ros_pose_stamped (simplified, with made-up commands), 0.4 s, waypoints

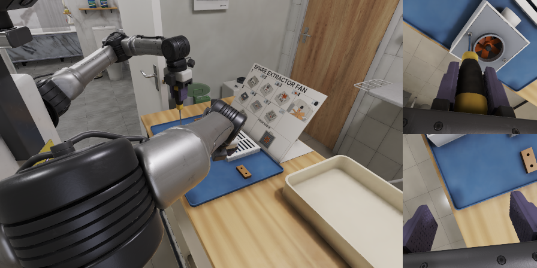R 530 46 203, -7 50 -86, 99 14 0, 94. L 447 351 235, 1 2 -100, 73 -69 0, 29. Base. Camera 456 -429 598, 8 82 -57, 100 -10 1
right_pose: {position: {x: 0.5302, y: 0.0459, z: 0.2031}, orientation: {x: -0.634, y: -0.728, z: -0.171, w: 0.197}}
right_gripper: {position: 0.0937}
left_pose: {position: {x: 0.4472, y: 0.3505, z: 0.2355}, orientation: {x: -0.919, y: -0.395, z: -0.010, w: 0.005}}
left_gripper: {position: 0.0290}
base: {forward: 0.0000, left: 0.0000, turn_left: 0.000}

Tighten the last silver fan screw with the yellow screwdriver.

right_pose: {position: {x: 0.5298, y: 0.0458, z: 0.2031}, orientation: {x: -0.634, y: -0.728, z: -0.171, w: 0.197}}
left_pose: {position: {x: 0.4474, y: 0.3507, z: 0.2314}, orientation: {x: -0.711, y: -0.703, z: -0.007, w: 0.007}}
left_gripper: {position: 0.0008}
